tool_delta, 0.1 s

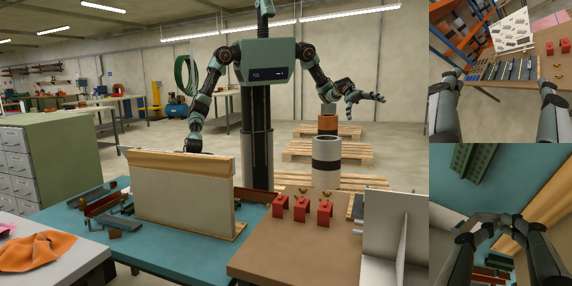R -162 543 1283, -21 98 0, 6 1 -100, 0, tips 0 -9 146, 12 8 146, -12 8 146. L 657 187 1275, 3 39 -92, -84 52 19, 126, tips 0 75 145, 12 -74 147, -12 -74 147. Base. Camera 614, -1 23 97, 100 6 0

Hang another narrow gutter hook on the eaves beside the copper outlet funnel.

R505503470495499470500t500508497i500495498m500497499 L500500500 B500500500
